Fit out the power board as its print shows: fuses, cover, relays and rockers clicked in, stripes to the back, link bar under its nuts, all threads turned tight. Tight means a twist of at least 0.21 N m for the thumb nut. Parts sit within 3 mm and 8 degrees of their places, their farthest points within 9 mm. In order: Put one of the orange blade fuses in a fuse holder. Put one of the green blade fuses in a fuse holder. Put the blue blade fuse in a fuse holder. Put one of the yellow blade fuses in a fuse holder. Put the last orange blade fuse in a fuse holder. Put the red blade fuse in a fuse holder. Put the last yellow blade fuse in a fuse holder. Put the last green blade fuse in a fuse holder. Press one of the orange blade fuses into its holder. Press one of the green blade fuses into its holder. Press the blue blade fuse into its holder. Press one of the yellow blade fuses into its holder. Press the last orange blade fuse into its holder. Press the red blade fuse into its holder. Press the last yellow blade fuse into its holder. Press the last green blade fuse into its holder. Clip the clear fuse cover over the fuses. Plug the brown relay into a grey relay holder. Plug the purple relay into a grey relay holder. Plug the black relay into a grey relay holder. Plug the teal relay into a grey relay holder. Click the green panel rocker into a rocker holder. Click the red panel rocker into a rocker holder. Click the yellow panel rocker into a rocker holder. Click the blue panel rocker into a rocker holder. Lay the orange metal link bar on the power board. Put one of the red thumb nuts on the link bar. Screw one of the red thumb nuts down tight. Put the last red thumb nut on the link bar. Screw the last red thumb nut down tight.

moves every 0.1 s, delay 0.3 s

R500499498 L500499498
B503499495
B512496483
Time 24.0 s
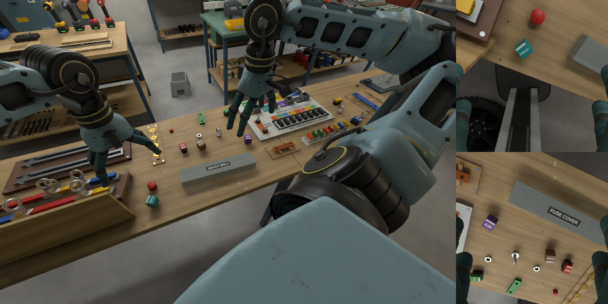C551 R517577342500600500429500430112t519434631i519566631m481566631r481434631e589532318 L440588313500600500571500571112t519566631i519434631m481434631r481566631e415526240 E455551

B523491466
B533486451
B540483440
B545481434
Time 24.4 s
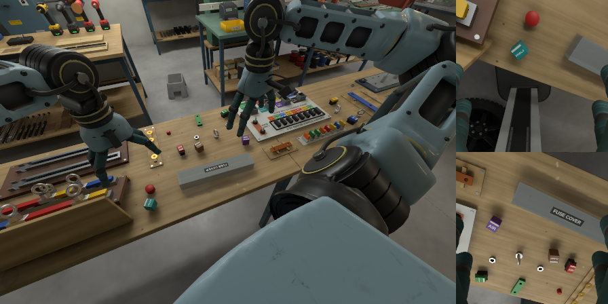C551 R517576343500600500429500430112t519434631i519566631m481566631r481434631e589532321 L440587313500600500571500571112t519566631i519434631m481434631r481566631e414526243 E455551

R501500500 L501500500 B545481433
B543482436
B537485444
B529488456
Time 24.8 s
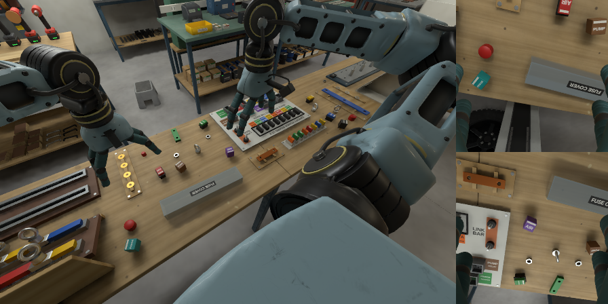C551 R517577342500600499429500430112t519434631i519566631m481566631r481434631e590532317 L440588313500600499571500571112t519566631i519434631m481434631r481566631e415526240 E455551

B519492472
B508497488
hold
hold
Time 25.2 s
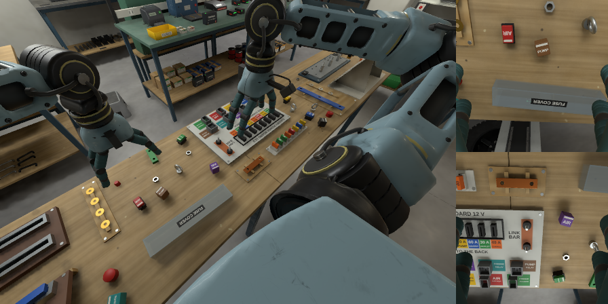C552 R518577341500600499429500430112t519434631i519566631m481566631r481434631e590531316 L440588312500600499571501570112t519566631i519434631m481434631r481566631e415526239 E455551

hold
hold
hold
R500500501500499500500
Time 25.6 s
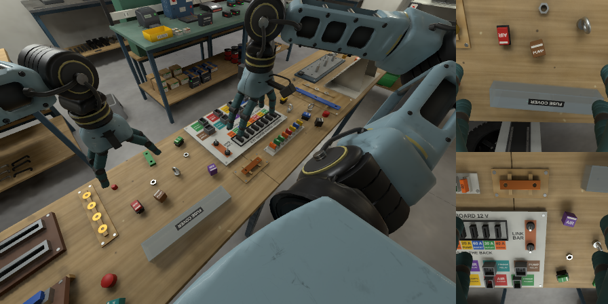C551 R517577342500600500429500430112t519434631i519566631m481566631r481434631e589532319 L440587313500600500571500571112t519566631i519434631m481434631r481566631e414526241 E455551

R503500500501496500500
R506501504503490499500 L500498496
R511504512505482497500
R516506520506473495500e504505498
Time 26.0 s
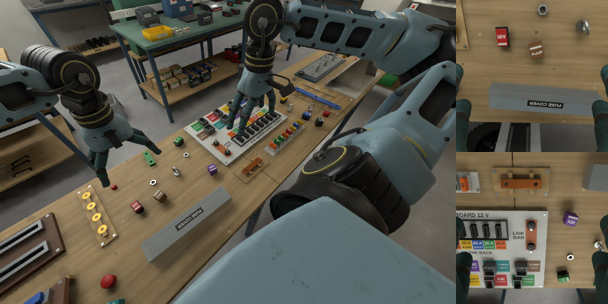C551 R518577342500600500430500429112t519434631i519566631m481566631r481434631e589532317 L440588312500600500571500571112t519566631i519434631m481434631r481566631e415526240 E455551

R522508526507466493500e505507497
R526510529507460491500e507508495
R530511529506456488500e507509495
R533511528505453485500e507510495
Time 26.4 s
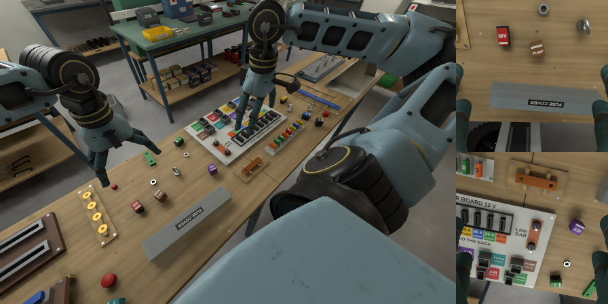C551 R523579350504600506454508412112t519434631i519566631m481566631r481434631e591533316 L440587313500600500571500571112t519566631i519434631m481434631r481566631e415526240 E455551

R535511527503452483500e507510495
R535512526502454482500e506510495
R533512523500457481500e506511496
R529511519499461482500e504509497
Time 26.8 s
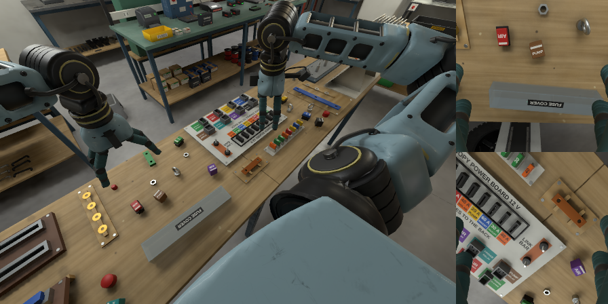C551 R533583359512598515502515401112t519434631i519566631m481566631r481434631e593535314 L440587312500600500571500571112t519566631i519434631m481434631r481566631e415526240 E455551

R524508514498467484500e504508497
R519506510498475487500e503507498
R513504505498484491500e502505499
R507502502499491495500e501503500
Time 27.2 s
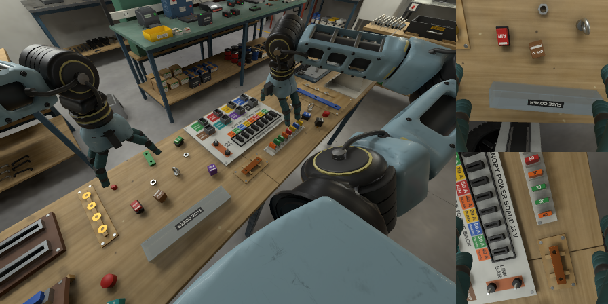C551 R545588369523594524558506419112t519434631i519566631m481566631r481434631e596539312 L440587312500600500571500571112t519566631i519434631m481434631r481566631e414526240 E455551

hold
hold
hold
hold
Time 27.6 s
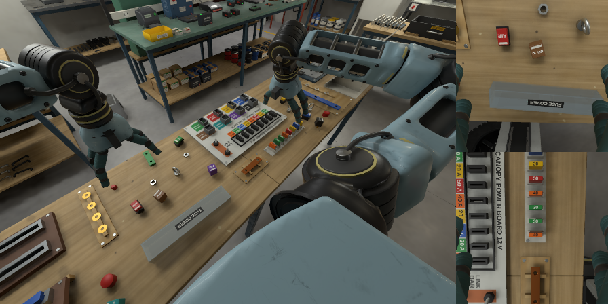C551 R549589370527593526570500429112t519434631i519566631m481566631r481434631e596540311 L440587313500600500571500571112t519566631i519434631m481434631r481566631e415526240 E455551

hold
R500498497
hold
R500498497
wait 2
R500511498t500507500i500493500m500493500r500507500 L496500491500498500500
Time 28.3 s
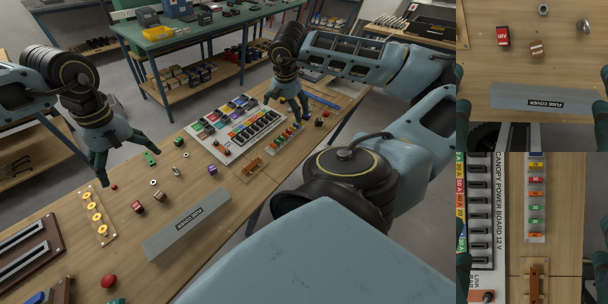C551 R549589370527593526570500429112t519434631i519566631m481566631r481434631e596540311 L440587313500600500571500571112t519566631i519434631m481434631r481566631e415526240 E455551

R500524498t500512500i500488500m500488500r500512500 L490500482500496500500
R500540498500501500500t500511500i500489500m500489500r500511500 L480501466500493500500
R500548497t500511500i500489500m500489500r500511500 L471501451500490500500
R499539497t500511500i500489500m500489500r500511500 L464502438500488500500
R499523497t500503500i500495500m500495500r500505500 L460503430500486500500
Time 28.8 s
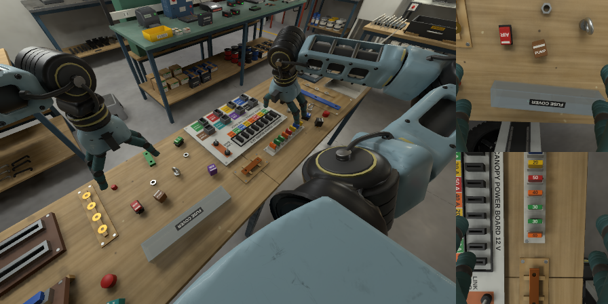C551 R549593370527593526570499429103t519441631i519560632m481560632r481440632e596540311 L439588310500600500569500572112t519566631i519434631m481434631r481566631e412525238 E455551

R500509498t500516500i500474499m500474499r500526499 L458503427499485500500e470497429
Rt500503500i500496500m500496500r500504500 L458503426499484500500e477501426
Rt500507499i500490499m500490499r500510499 L458503426498484500500e483507424
Rt500496499i500508499m500508499r500492499 L458503426498485500500e489514422
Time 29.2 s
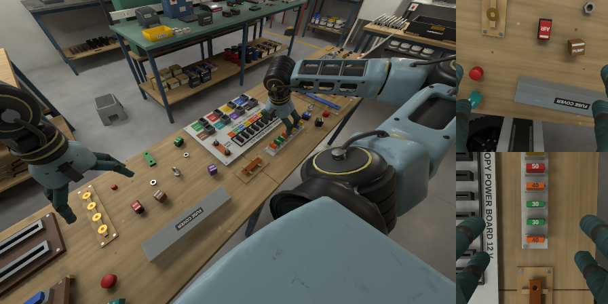C551 R549607370527593526570499428078t519453632i519547632m481547632r481453632e596540313 L425589288500600501557499582112t519566631i519434631m481434631r481566631e397523212 E455551

L457503427498485500500
Rt500496500 L458503427499485500500
Ri500503500m500503500r500497500 L458503426499484500500
L458504426499484500500
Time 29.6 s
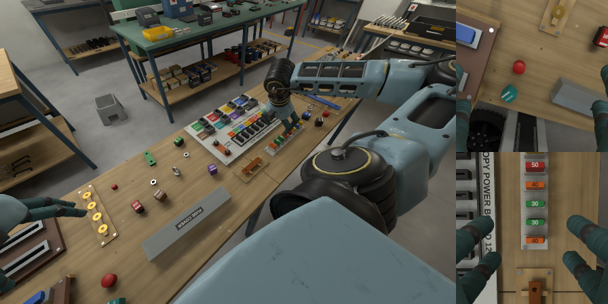C551 R549608370527593526570500428064t519459631i519539631m481539631r481461631e596540313 L410590262500600501540499592112t519566631i519434631m481434631r481566631e392527184 E455551

L458504426498484500500
R500499499 L459504428498485500500
L463504436498487500500
L469503447498489501500
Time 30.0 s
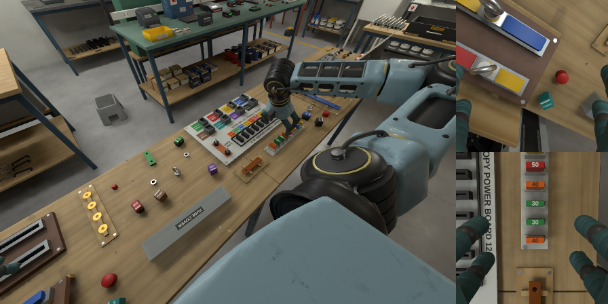C551 R549608370527593526570500428071t519456631i519544631m481544631r481456631e596540313 L397591240500600501524499597112t519566631i519434631m481434631r481566631e395539163 E455551

L479502463498492501500
L489501478
L495500490
hold
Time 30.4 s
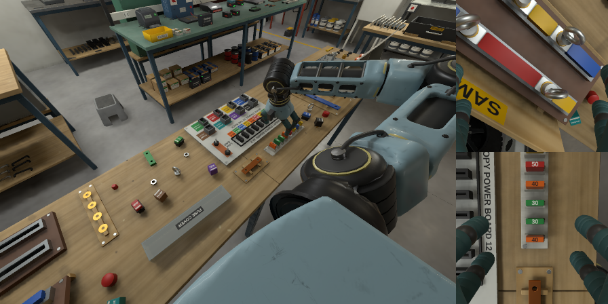C551 R549607370527593526570500428072t519456631i519544631m481544631r481456631e596541314 L383592218501600501508499600112t519566631i519434631m481434631r481566631e405555146 E455551

hold
hold
hold
hold
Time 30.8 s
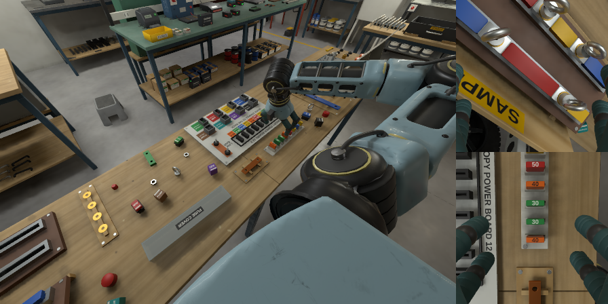C551 R549607370527593526570500428072t519456631i519544631m481544631r481456631e595541314 L380592212500600500504500600112t519566631i519434631m481434631r481566631e408558144 E455551

L501499498
R501500499 L502499497
hold
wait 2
R501499500
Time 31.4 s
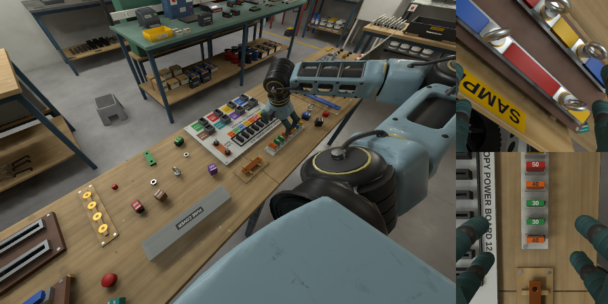C551 R549608370527593526570500428072t519456631i519544631m481544631r481456631e596541314 L380592212500600500504500600112t519566631i519434631m481434631r481566631e408558143 E455551

hold
R501502499
R502512499
R503525499
R505540499500501501500
R506546499
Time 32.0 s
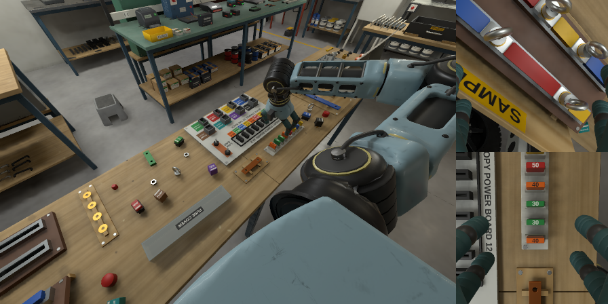C551 R549608371527593526570500428072t519456631i519544631m481544631r481456631e595541314 L380592211500600500504500600112t519566631i519434631m481434631r481566631e408558143 E455551

R505536498
R502519498
R501506499
hold
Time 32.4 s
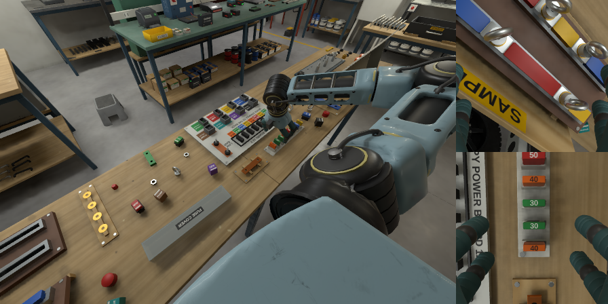C551 R550622371527593525569500428072t519456631i519544631m481544631r481456631e594542317 L380592211500600500504500600112t519566631i519434631m481434631r481566631e408558143 E455551

hold
hold
R500505499t500506500i500494500m500494500r500506500
R500510498t500512500i500488500m500488500r500512500
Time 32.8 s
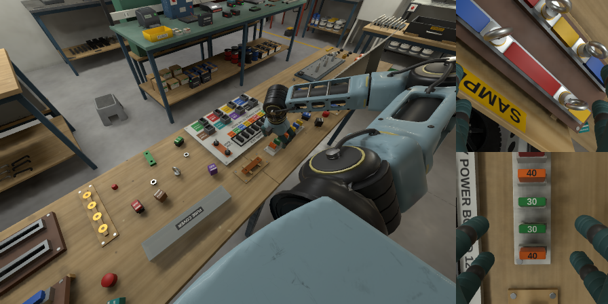C551 R551625370527593526569500428072t519456631i519544631m481544631r481456631e594543317 L380592211500600500504500600112t519566631i519434631m481434631r481566631e408558143 E455551

R500514498t500512500i500488500m500488500r500512500
R501513498t500512500i500488500m500488500r500512500
R501509499t500512500i500488500m500488500r500512500
Rt500512500i500488500m500488500r500512500
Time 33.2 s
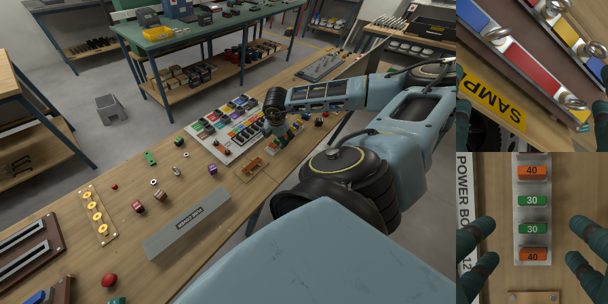C551 R550627370527593526569500428056t519464631i519537631m481537631r481463631e593543318 L380592211500600500504500600112t519566631i519434631m481434631r481566631e408558143 E455551

Rt500502500i500494500m500494500r500506500
R500498499t500510497i500484495m500484495r500516495
R500489499500500499500t500504500i500495500m500495500r500505500
R499477500t500511496i500484494m500483494r500517494
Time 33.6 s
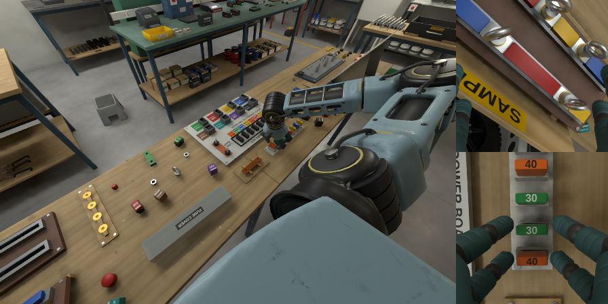C551 R551630370527593526569500428029t519479631i519524631m481524631r481476631e593544319 L380592211500600500504500600112t519566631i519434631m481434631r481566631e408558143 E455551

R495466501t500520490i500471483m500465481r500535481
R487461504t500525485i500464474m500457471r500543471
R472470510t500512493i500481487m500463478r500537478
R456483516t500489506i500516508m500498501r500502501
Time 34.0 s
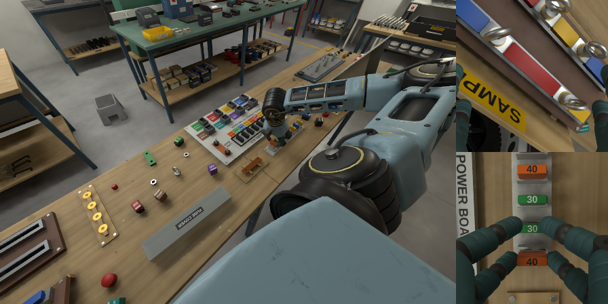C551 R550624370527593526569500428000t519491626i519505625m481520631r481480631e593543317 L380592211500600500504500600112t519566631i519434631m481434631r481566631e408558143 E455551

R443495521t500488506
R436501524m500497501r500503501
R442509521i500508502
R454515515t500499500m500494499r500506499e460528524
